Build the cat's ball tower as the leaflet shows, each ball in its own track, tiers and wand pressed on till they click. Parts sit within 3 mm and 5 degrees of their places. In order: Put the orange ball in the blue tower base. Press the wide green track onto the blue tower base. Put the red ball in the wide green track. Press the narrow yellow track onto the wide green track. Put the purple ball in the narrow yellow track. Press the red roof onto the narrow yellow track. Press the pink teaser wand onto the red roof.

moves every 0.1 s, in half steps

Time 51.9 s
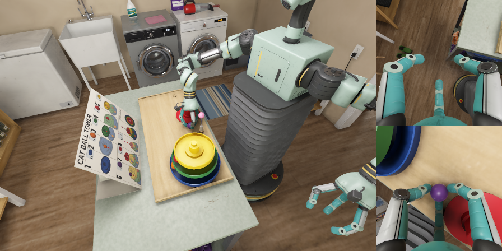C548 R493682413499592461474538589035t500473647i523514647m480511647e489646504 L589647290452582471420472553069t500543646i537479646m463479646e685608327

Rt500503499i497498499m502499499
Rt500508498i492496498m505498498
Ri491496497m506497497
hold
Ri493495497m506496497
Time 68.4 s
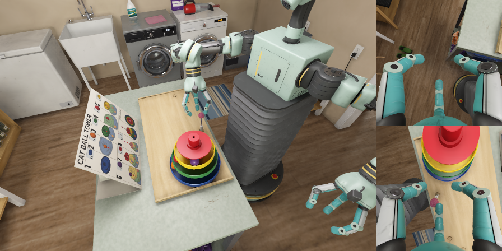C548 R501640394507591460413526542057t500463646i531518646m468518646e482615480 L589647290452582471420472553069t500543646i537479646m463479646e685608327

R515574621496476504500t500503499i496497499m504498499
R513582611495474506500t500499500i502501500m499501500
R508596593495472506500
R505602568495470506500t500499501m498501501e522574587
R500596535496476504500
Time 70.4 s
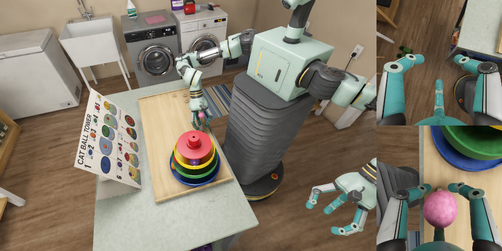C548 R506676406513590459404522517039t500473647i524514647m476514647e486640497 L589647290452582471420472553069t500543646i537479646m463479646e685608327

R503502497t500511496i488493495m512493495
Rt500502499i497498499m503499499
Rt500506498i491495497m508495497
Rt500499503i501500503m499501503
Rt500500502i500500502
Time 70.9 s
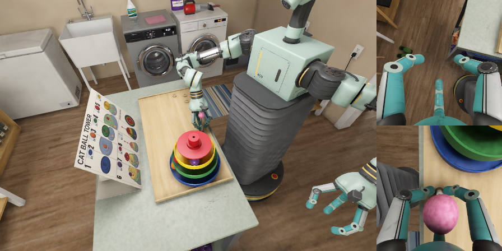C548 R506677405513590458404522517021t500481645i516509645m484509645e486640497 L589647290452582471420472553069t500543646i537479646m463479646e685608327

Rt500500502i501500503m499501503
Rt500504501i497499501m502499501
Ri496498500m504498500
Rt500505500i495497500m504497500
Rt500506500i495497500m504497500
Rt500506500m504497500
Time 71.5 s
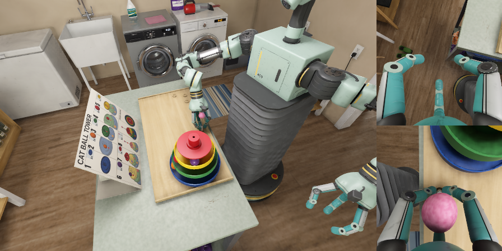C548 R506677405513590458404522517015t500485647i513508647m486508647e486640497 L589647290452582471420472553069t500543646i537479646m463479646e685608327

Rt500505500m501500500
Rt500507496i490494494m510494495
Rt500514491i480488486m520489487
Rt500520487i473484479m527484480
Rm526485481
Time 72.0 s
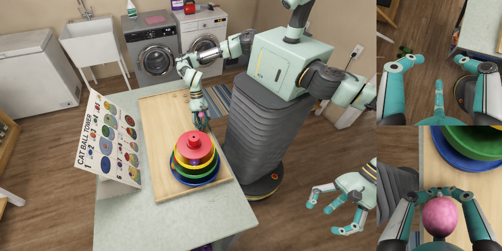C548 R506677405513590458404522517009t500489646i511506646m488507646e486640497 L589647290452582471420472553069t500543646i537479646m463479646e685608327

Ri475485481
hold
hold
R501478501
R501458499
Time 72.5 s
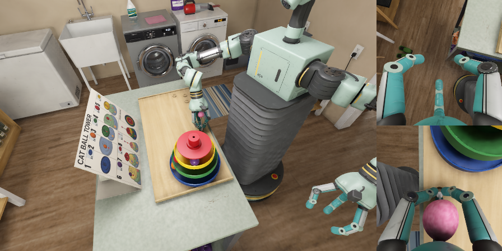C548 R506676405513590459404521517009t500489646i510506646m488507646e486640497 L589647290452582471420472553069t500543646i537479646m463479646e685608327

R498432487500500500500
R495414473503502500500
R492398454504502501500e484434430
R488388440504502501500
R485384425507502501500m525487482
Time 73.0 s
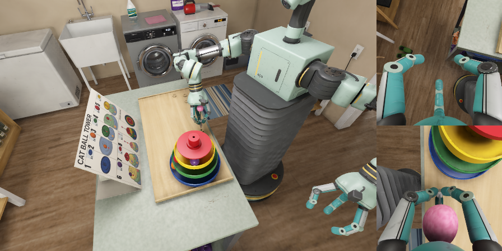C548 R505662400512591460404521518008t500489646i511506646m489506646e483629487 L589647290452582471420472553069t500543646i537479646m463479646e685608327

R483384418
R485386411506502503500
R483388407506502503500
R482392403506502503500
R480396402506502503500
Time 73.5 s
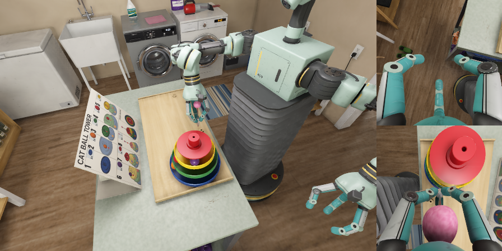C548 R501638381511593464404519520008t500489646i511506646m489506646e485609467 L589647290452582471420472553069t500543646i537479646m463479646e685608327

R480404396506502503500
R480418396506502503500
R483454410506502503500
R487488432
R492506462503502503500
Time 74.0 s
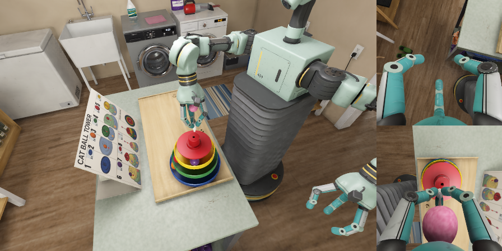C548 R498625362510594469404517522008t500489646i511506646m489506646e495593446 L589647289452582471420472553069t500543646i537479646m463479646e685608327

hold
hold
hold
hold
hold
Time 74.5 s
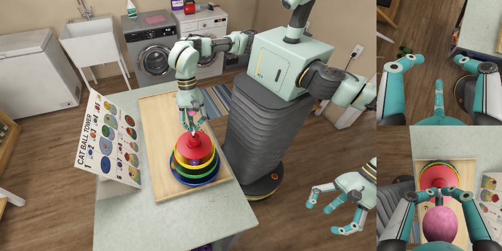C548 R497626359508595469404516523008t500489646i511506646m489506646e497593444 L589647290452582471420472553069t500543646i537479646m463479646e685608327

hold
R503504503501500501500
R504510501e504510490
R504516501503500503500e505516486
R504518501
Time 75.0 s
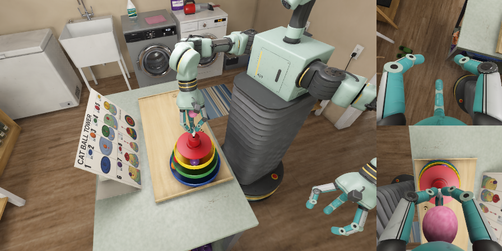C548 R497628359508595470404515523008t500489646i511506646m489506646e497594443 L589647290452582471420472553069t500543646i537479646m463479646e685608327

R503520503
R502520504
R500520503
R500518503
R500516503t500518489m525488482
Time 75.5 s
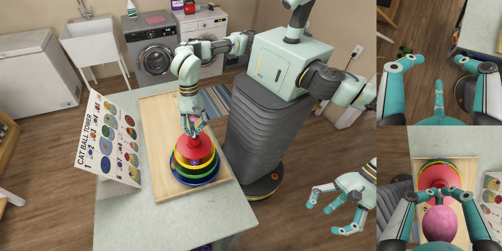C548 R497632358507595471404514523008t500489646i511506646m489506646e496597443 L589647290452582471420472553069t500543646i537479646m463479646e685608327

R502514504
R503510503
hold
R501502501
R501494501
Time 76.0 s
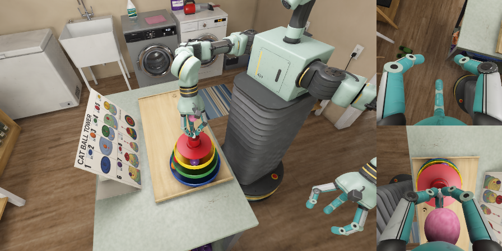C548 R497633359507595471404514523008t500489645i511506646m489507646e496598443 L589647290452582471420472553069t500543646i537479646m463479646e684608327

hold
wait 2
Rt500513493i480488487m520491488
Rt500505498i493496497m507497497
Rt500499500i501500500m499500500
Rt500498500i502501500m499501500
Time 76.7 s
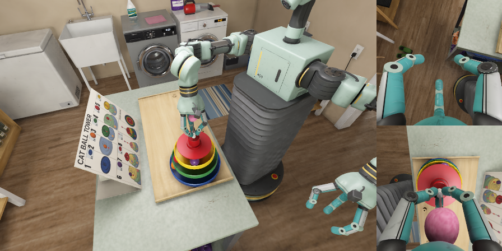C548 R497632359507595471404514523011t500488646i512508647m487508647e496597443 L589647290452582471420472553069t500543646i537479646m463479646e685608327

Rt500497499i503501499m498501499
Rt500496499i503502499m497502499
Rt500487500i511506500m489506499
Rt500486501i512506501m486508500
Rm491505501
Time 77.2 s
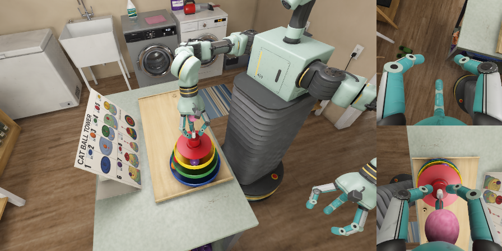C548 R497632358507595471404514523036t500475646i522513646m476514646e496597443 L589647290452582471420472553069t500543646i537479646m463479646e685608327

Rt500494501
R500496506t500495501i504502500m498501501
R498486517t500494500i504503500m497502500
R495476534t500496500i503502500
R489468553t500493500i507504500m493504500
